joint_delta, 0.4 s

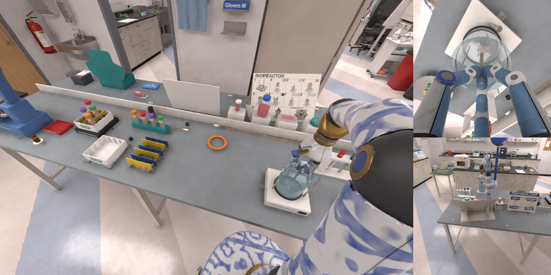R joints -2 9 -17 108 5 65 -21, 437 -87 190, -2 3 -100, 100 6 -2, 2, tips 0 -10 146, 7 4 146, -8 4 146. Torso joints 528. Base. Head 14 45. Camera 18 171 695, 69 17 -71, 24 -97 0

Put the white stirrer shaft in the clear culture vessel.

R500500500499500501500498t500508496i491494495m509494495
